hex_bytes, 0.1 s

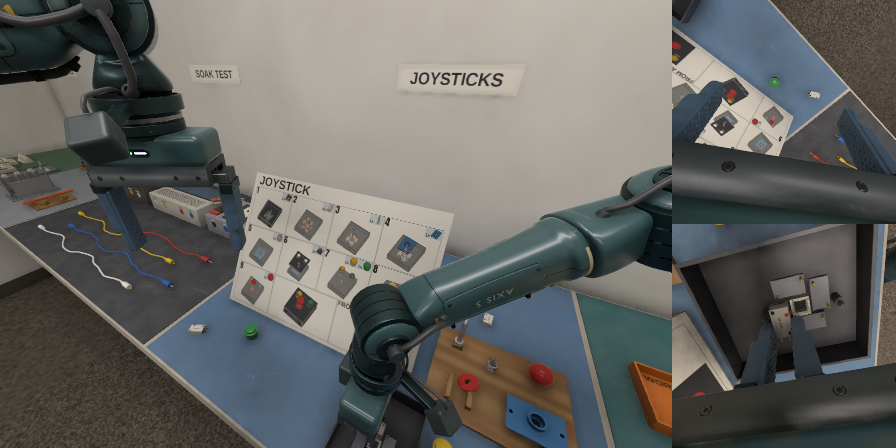R 49 442 188, 0 100 -1, -50 -1 -86, 16. L -175 173 259, 0 100 0, -100 0 0, 110. Base. Camera 472, 0 51 86, 100 0 0

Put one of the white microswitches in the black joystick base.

800800800800800800E31800800800800800800000800800800
